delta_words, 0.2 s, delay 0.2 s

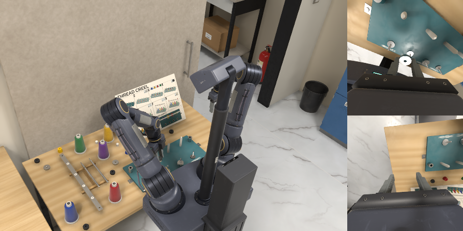R 320 1215 1532, 0 100 0, -78 0 -62, 60. L 13 1317 1225, 22 97 -11, 45 0 89, 32. Base. Camera 1436, 4 64 77, 100 -7 0

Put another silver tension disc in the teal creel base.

R right 0 L right 43 down 17 away 6 cw 9 close 13 B500500500
